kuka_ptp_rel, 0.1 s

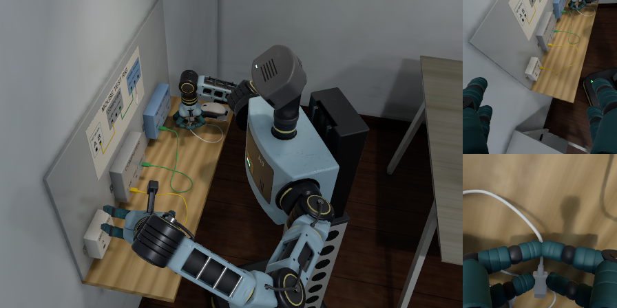R joints -47 27 57 124 53 -103 -13, 185 -517 33, 1 0 -100, 99 -14 1, 0, tips 19 -4 109, 19 7 109, -19 14 108, -19 -13 108. L joints 107 51 -58 70 -51 105 -153, 474 227 509, 7 -73 -67, -94 17 -29, 112, tips 19 66 131, 19 -66 131, -19 -66 131, -19 66 131. Torso joints 682. Base. Camera 505 857 1338, -24 -66 -72, -95 31 3

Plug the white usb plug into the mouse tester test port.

R: PTP_REL {A1 -0.88, A2 0.40, A3 0.38, A4 0.59, A5 0.68, A6 0.29, A7 -3.28}
